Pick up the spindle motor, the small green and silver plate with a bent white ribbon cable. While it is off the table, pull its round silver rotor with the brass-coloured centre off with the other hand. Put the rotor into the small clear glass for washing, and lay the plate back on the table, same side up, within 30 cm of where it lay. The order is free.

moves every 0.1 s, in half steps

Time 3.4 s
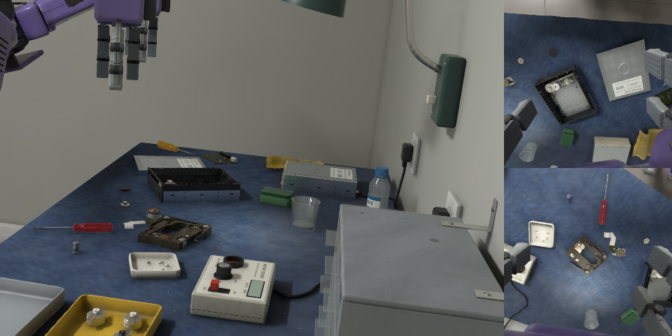C514 R442544551500600500483500599128e366514532 L435543659500600500483500599128e414497739

R500500500500500500460 L500500500500500500460
R500504503500502500460 L502502499498498501460
R500512507500506500460 L506502495496492501460
R502526516500512500500e500510497 L513506491490484503500
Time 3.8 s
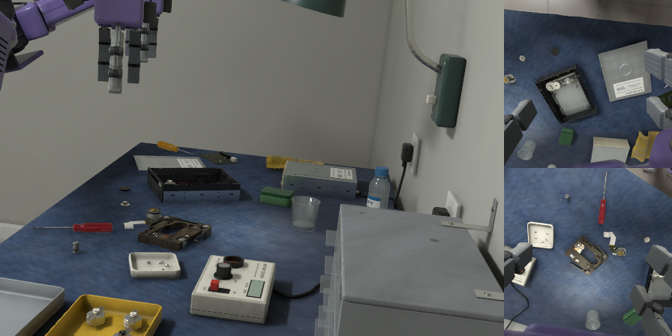C514 R442546552500600500487500599120e366514532 L436543658499600497479502598127e414498739

R503540528500518500460e504520495 L519510486484476504500
R506554535500524500460e506522495 L528512480480470507460
R508564541500530500460e509524496 L532514477480470507460
R510568545500532500460e512516499 L531516475480470507460
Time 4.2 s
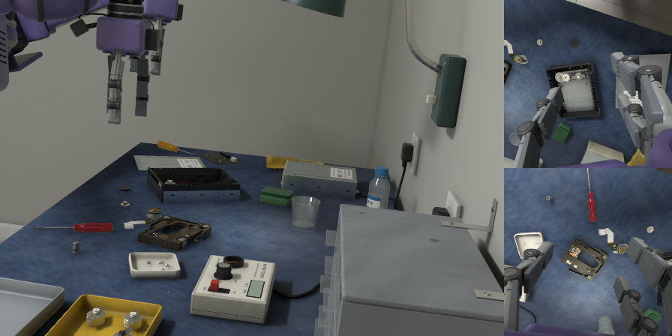C514 R443558560500600499507501600082e367518531 L442546654497598483457514589065e415501742

R513568545502534499460 L533516474480470510460
R516570546503534500463 L534514475481470511460
R517570544501532502500 L534514475481470511468
R520568542500532500500 L534516475481472511500
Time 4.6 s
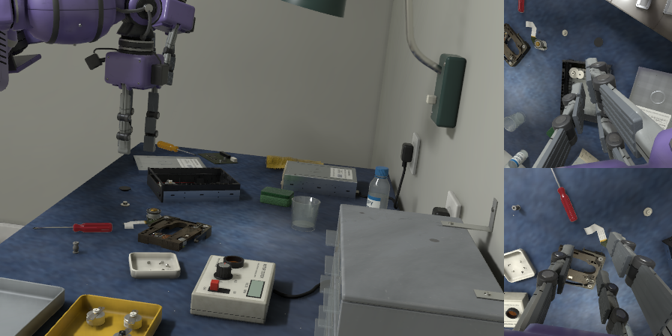C514 R446572569499600500530501596038e372519532 L449549649494595469439521576010e417507743

R523568542502534499500e534510510 L532516477481472514500
R529570543502534499500 L531514475482472516500
R535570541500534497500 L533514474482472516500
R536566536500530500500 L532514477482472516500
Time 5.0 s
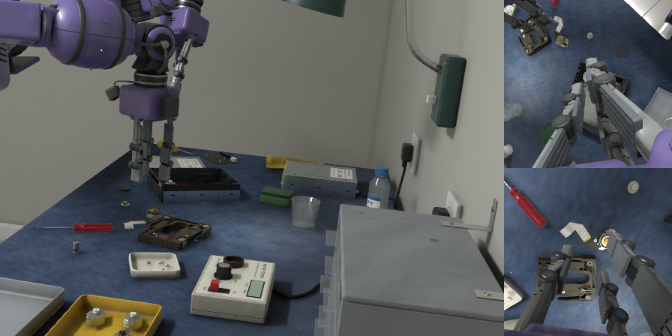C514 R453588579500600500554500584038e381520535 L456553643491589454421522558010e420514743

R535556531500524500500 L528512480481474518500
R528540525502516499500 L519510486484480516500
R519524516502508499500 L513506491490486510500
R509512506 L505502494495492504500
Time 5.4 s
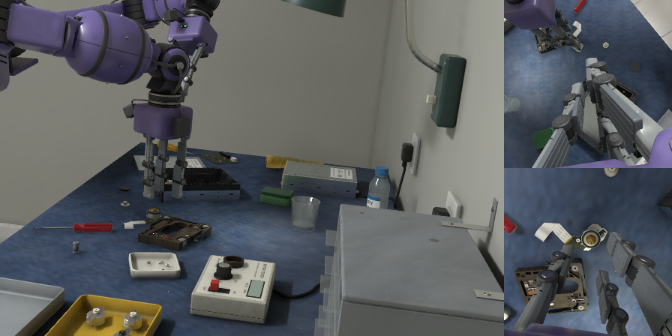C514 R459598585499600500565500576038e390521540 L461555639490581443411518541010e421519743

hold
R502500499 L500500500500500500500
hold
hold
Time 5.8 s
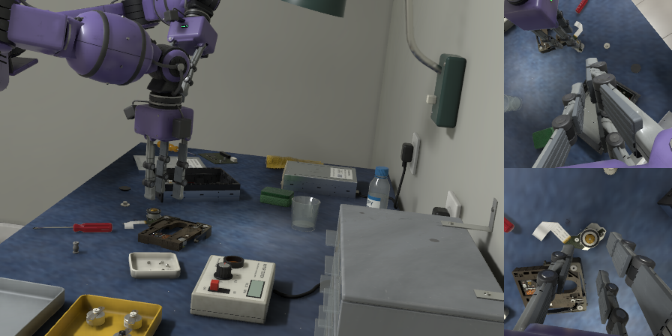C514 R460598585500600500564500576038e390521540 L461555639490581443410517541010e421519743

R500504500 L500500500498498501500
R500510500 L500500500496494505500e496498508
R500520500 L500500500491488511500
R500532500 L500500500487482519500
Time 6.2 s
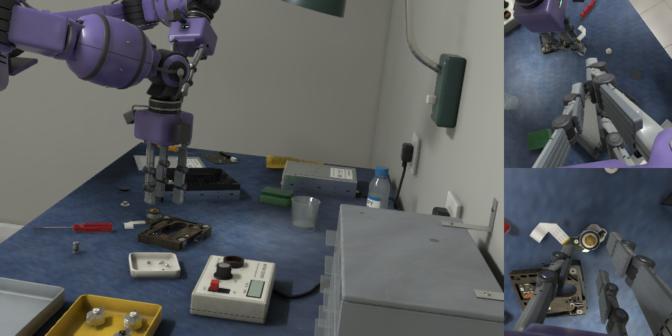C514 R460602585500600500564500576038e390521540 L461555639489578438407513534010e420520745

R500534500 L500500500485478523500
R500528500 L500498500483476524500
R500520500 L500498500485482521500
R500514500 L500498500489490513500
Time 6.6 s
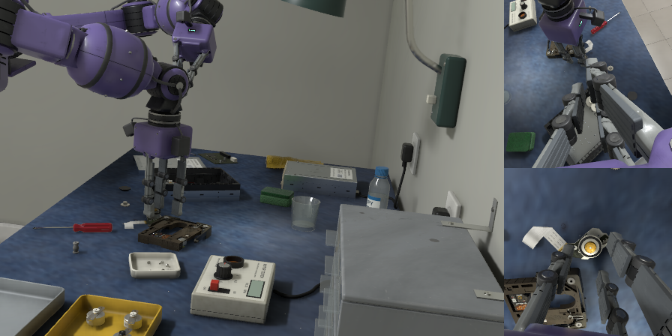C514 R460607585500600500564500577038e392522541 L461555639487568428402500518010e420525750

R500508500 L499500498495494506500
hold
hold
R500500500499502498462
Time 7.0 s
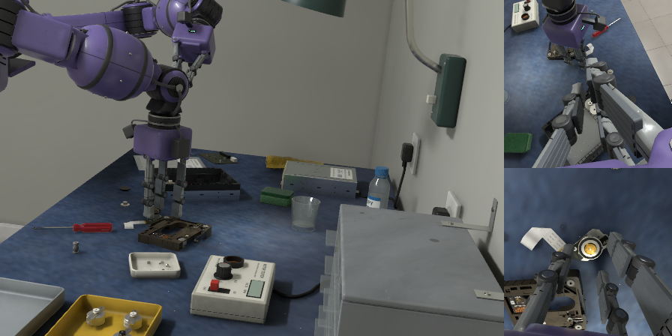C514 R460608585500600500565500576038e392522541 L461554639487567427401499516010e419526751

hold
R500500500500500500500
hold
hold
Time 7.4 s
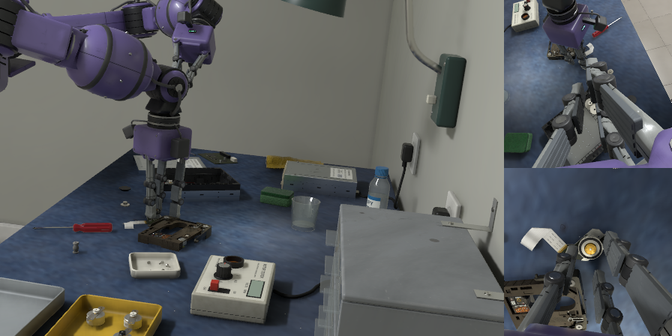C514 R460608585500600500565500576027e392522541 L461555639487567427401499517010e419526751

hold
hold
hold
R500494500 L500500500500498503500
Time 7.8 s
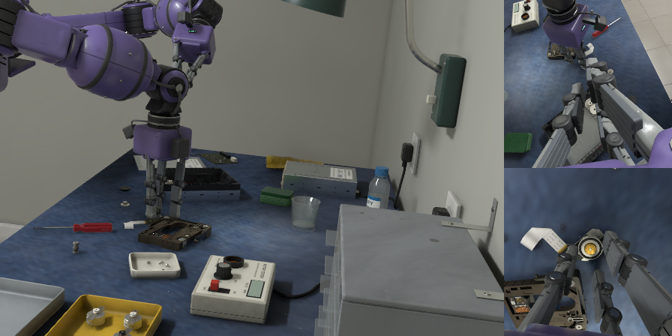C514 R460608585500600500565500576026e392522541 L461555639487567427401499517010e419526751

R500484500502500499500 L500500500496494508500
R499472498506500498500 L502500499492490513500
R499462498512500499500 L500500497490488517500
R499452496519500499500 L501502494488486521500
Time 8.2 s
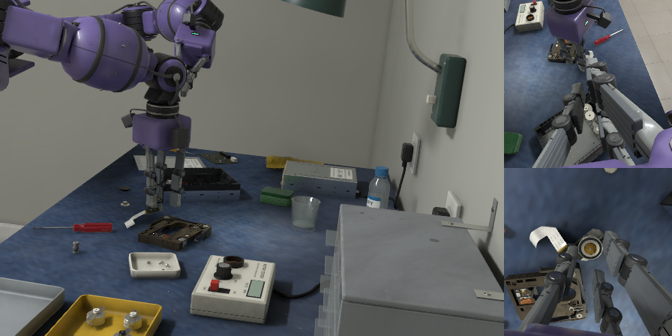C514 R459601584501600506565494576026e389521539 L461555639486561422401488509010e419528752

R500444493522500496500 L501504492488486521500
R499436496524502492500 L501506492488488521500
R498432497524502492500 L502506489488488521500
R498430497520502490500 L502510489488488521500
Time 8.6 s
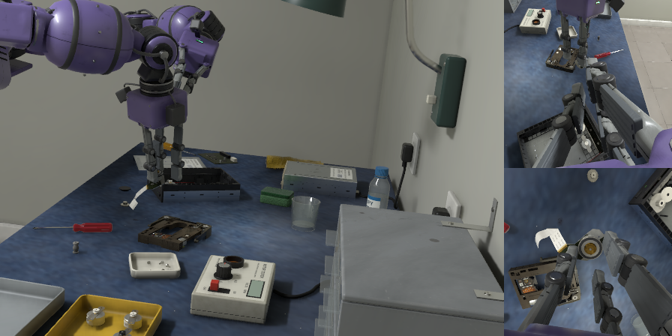C514 R459586583507597524565477573026e379521534 L462556636485551415404473501010e419534754

R500428500516504488500 L502510486488490521500e501522502
R500426503511506487500 L503510483489490523500
R498428504503508488500 L504512482489490523500
R499432506497508490500 L504512482488490524500
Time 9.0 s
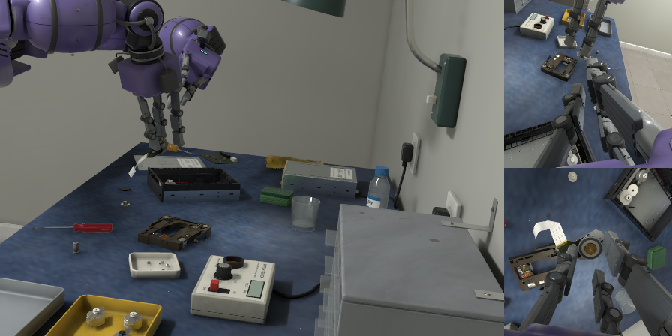C514 R459570584518594529565466568026e372522531 L463558633484540410410456497010e419539754

R500438507493508490500 L504512482488490524500
R500448510490510490500 L505512479489492523500
R500456510487510489500 L502512479489494523500
R500468510487510489500 L502510476488494524500
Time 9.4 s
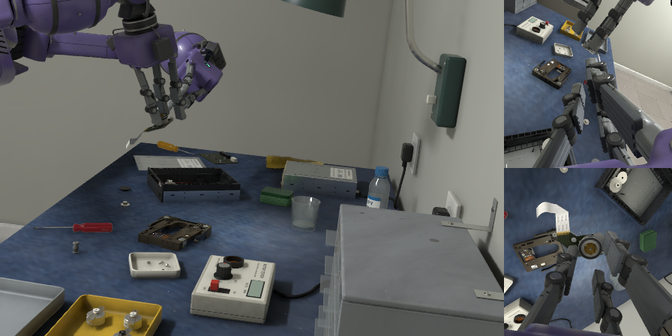C514 R459560585527594521567466566026e372522531 L463561629483531406419442496010e420546751

R500480510487510492500 L502512476488492524500
R503490510486510495500 L502512476489494523500
R503496510486510495500 L501510474489496525500
R501500512485508496500 L502510476489496525500
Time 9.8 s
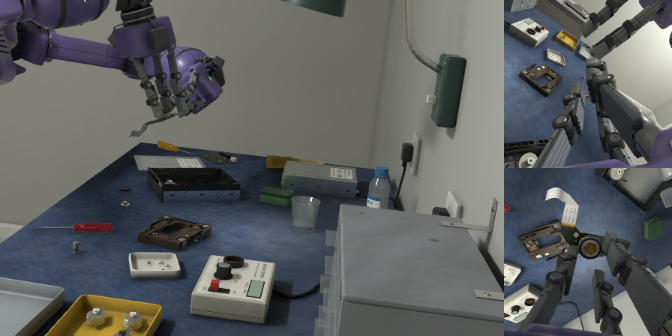C514 R459557588533594509571469564026e375521532 L464563623482519403432427499010e421554748

R500498510486508498500 L501508474489496523500
R503498510487508499500 L501506474489496525500
R503498508486508501500 L500506473489496525500
R503500508487508502500 L498506474489498525500
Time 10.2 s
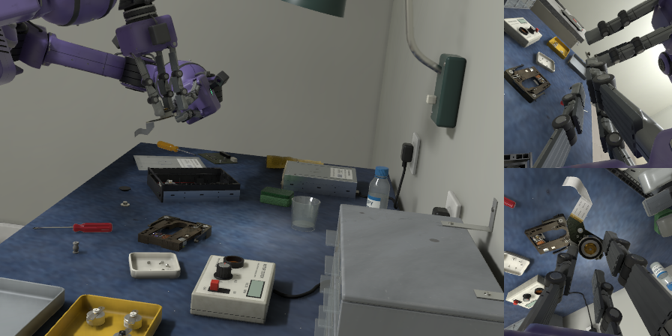C514 R460556590534594495575477562026e380519535 L464565616482505402449414504010e422562743

R501498509490508503500 L498502477489500525500
R503498508491506501500 L498502477489500525500
R502500506494504502500 L498500480489500523500e499522481
R501500502497502502500 L498500487492500516500
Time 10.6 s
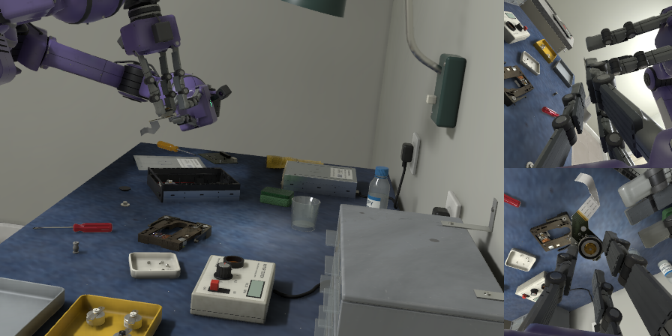C514 R460556592532594488578482560026e385517538 L464565612482494402466407512010e422568738

R500500500498502501500 L500500493495500511500
hold
R501500502
hold
hold
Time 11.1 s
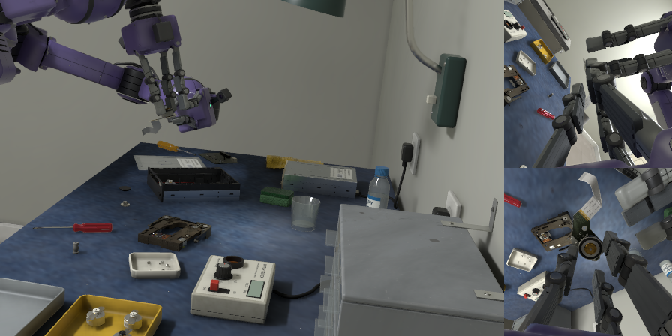C514 R460556592531594487578482559026e386517539 L464565611482492402469406513010e421570737

L498498494
L496498484
L493498470
L494498460
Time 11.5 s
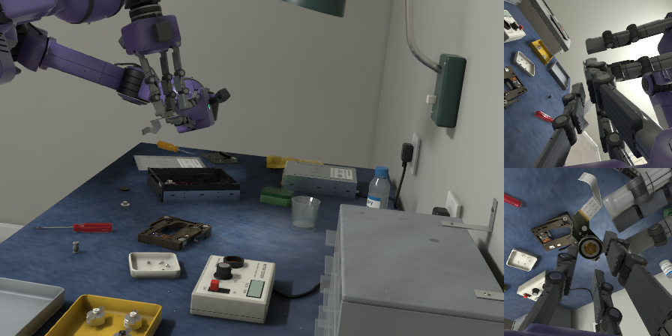C514 R460556592531594487578482559026e386517539 L463565606482492402469406513010e422570735

L494496460
L494496467
L494498475
L496500478
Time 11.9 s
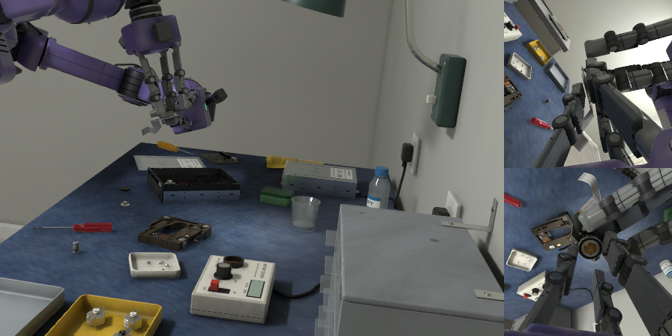C514 R460556592531594487578482559026e386517539 L461564600482492402469406513010e423570729

L497500482
L498498487
L497498492
hold
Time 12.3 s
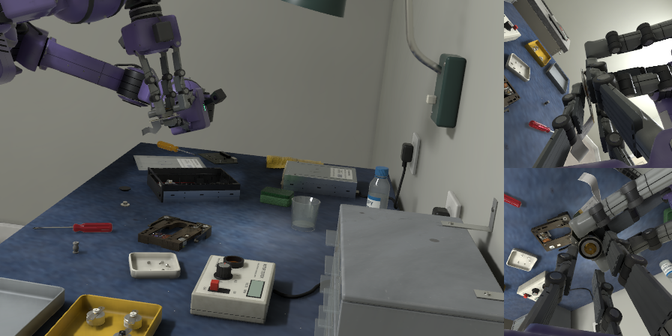C514 R460556592531594487578482559026e386517539 L461564597482492402469406513010e424570727

L500500500
hold
L500500500500500500490
hold
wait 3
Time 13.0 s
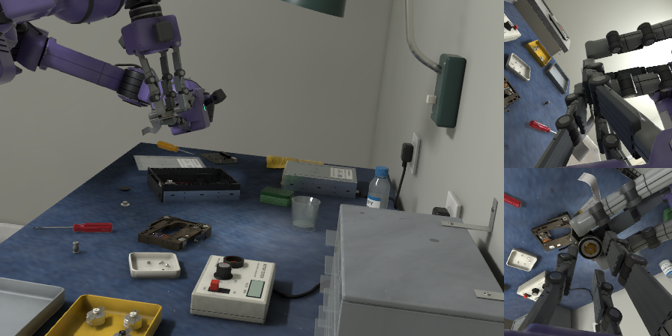C514 R460556592531594487578482559026e386517539 L461564597482492402469406513001e424570727

hold
hold
R499498498 L500502500
R497494500 L503506500
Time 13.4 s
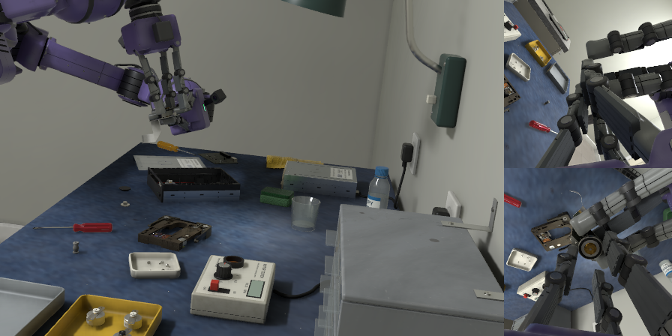C514 R460556592531594487578482559026e386517539 L461564597482492402469406513001e424570727

R496488501 L504512499
R495482504500500500500 L507520500
R494480505 L509522499
R492482503 L509520499
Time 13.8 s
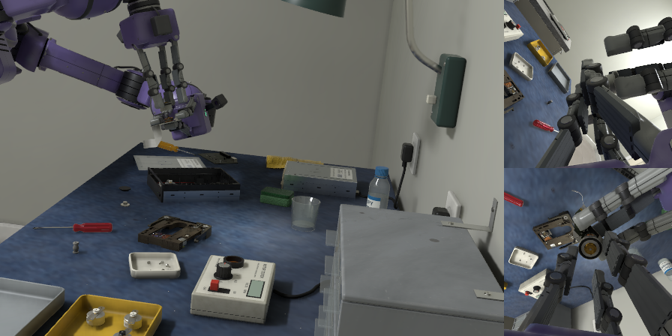C514 R459553592532594487578482559026e386517539 L462567596482492402469406513001e424571725

R494482502 L506520498
R494482502 L505518496
R495486504 L505514496
R497490502 L504510499
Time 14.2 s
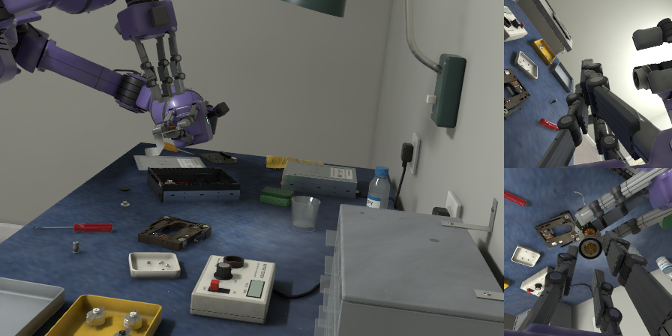C514 R458549593532594487578482559026e386516539 L463571596482492402469406513001e423574723

hold
hold
hold
hold
Le492522496
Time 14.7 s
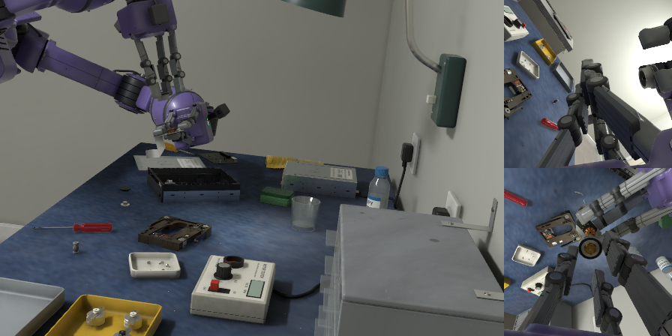C514 R457549593532594487578482559026e386516539 L464572596482492402469406513001e423574723

Le485540489
Le482544486
Le483542483
Le482542481
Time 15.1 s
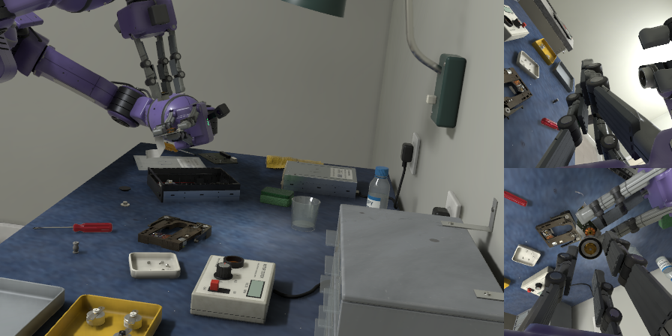C514 R457549593531594487578482559026e386516539 L464572596482492402468406513001e420583720

Le482540478
R507500500500498497500 L496508495e484532482
R519504499500498493500 L491518491503498500500e487522489
R540514498500498490500 L485532486511496505500e492512503
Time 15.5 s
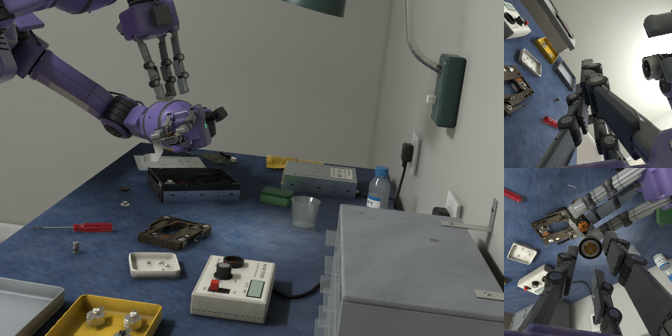C514 R459549593534593487578480560026e386516539 L463574595483493402469406512001e416590717

R560522498502496489500 L480544480517496507500
R579532497501494487500 L478552476524494510500
R592538498501492487500 L478548476530492511500
R595542498499494488500 L478540479531492509500
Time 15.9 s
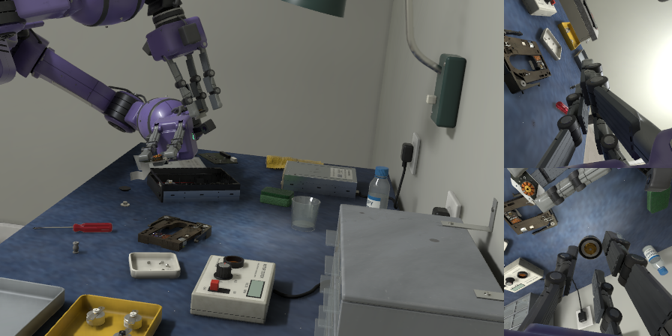C514 R479557592542590489573473563026e391516542 L457585589488512401476403491001e418586720

R595542498499494488500 L483532483531492509500
R594544497500494490500 L485528486533492511500
R594544497499496491500e544510530 L486526488533492511500
R594546497499496491500 L487522489533492511500
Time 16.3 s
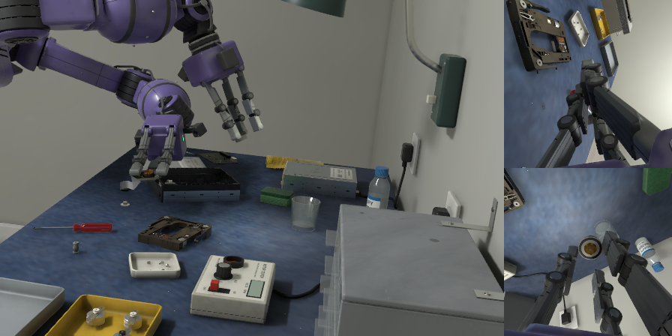C514 R500567591548587490569470566026e400516548 L454592586493535407485407466001e424570722

R592550498499494491500 L489520491533492511500
R591550496499494491500 L493518493533490511500
R588552498500496493500 L491518494533492511500
R578550498498496494500 L492516496533492511500
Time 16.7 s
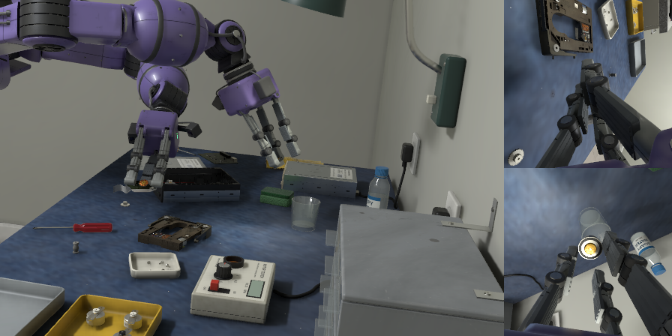C514 R517577591551585491565468568026e411519558 L452595585495554416495416447001e429550716

R565544498498496494500 L495516496533490511500
R546532499 L496514498533490511500
R524522500 L496514498533492511500
R511510502 L497512500529492509500
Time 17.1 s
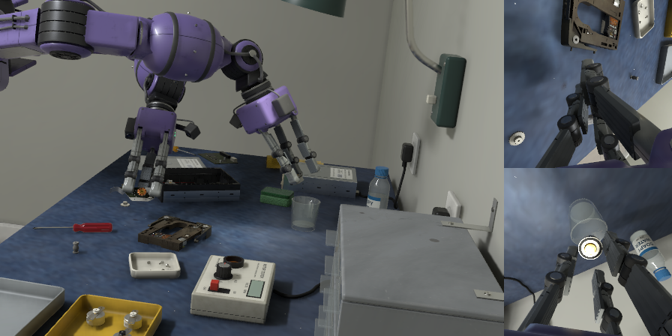C514 R528585591553584492563467570026e417523564 L451599584494574433507434426001e429536705

L497510500523494508500
L500506500516496506500
L500504500510498503500
L499502498504498502500
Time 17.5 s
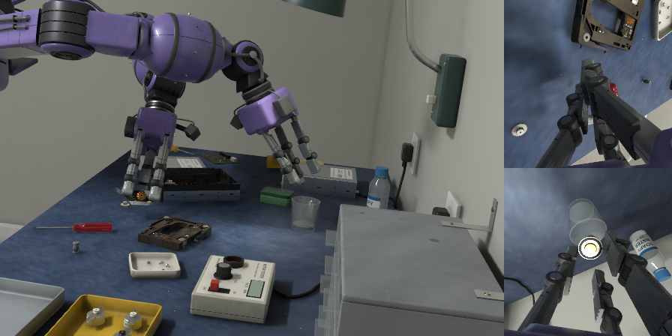C514 R528585591554584492563467570026e417523565 L451601584493581442512443419001e428532698

hold
hold
R506500498 L501504502
R513502498 L500510500
